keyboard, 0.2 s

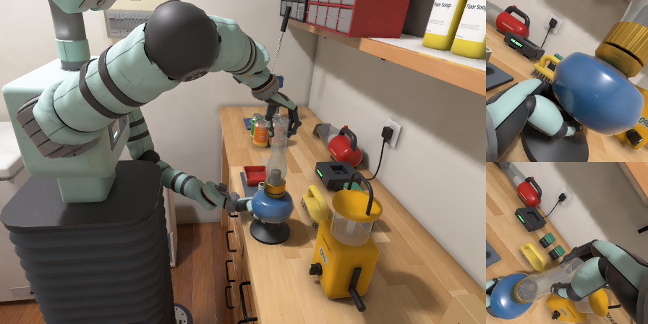R 106 304 713, 0 100 -2, 96 0 27, 28, tips 13 18 104, 21 58 105, 4 59 105. L 106 577 714, 60 17 -78, -79 0 -61, 29, tips 12 -18 104, 16 -59 105, 4 -61 105. Base. Camera 622, 2 48 88, 100 -4 0

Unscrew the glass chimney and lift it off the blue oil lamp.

R> q20 x15 L> x15
